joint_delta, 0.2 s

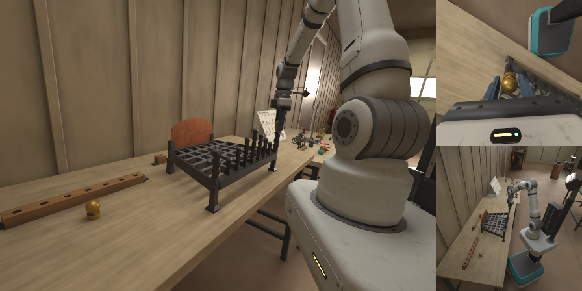R joints 85 22 109 0 49 96, 103 -489 199, 0 0 -100, 1 100 0, 40. Torso joints 511. Base. Camera 339 382 329, 2 -97 -26, -100 -4 7

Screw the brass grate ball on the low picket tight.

R500501498500504190500 B500500500
